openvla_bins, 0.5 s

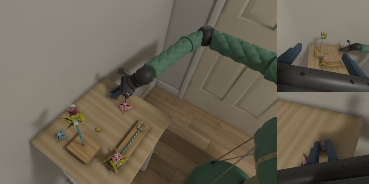R -130 10 962, -77 41 49, -2 -78 63, 19. L 54 250 372, -71 -46 54, 70 -51 50, 110. Camera 782, 8 -62 -78

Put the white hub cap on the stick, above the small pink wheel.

130 131 116 128 129 128 21 128 128 128 128 128 128 255
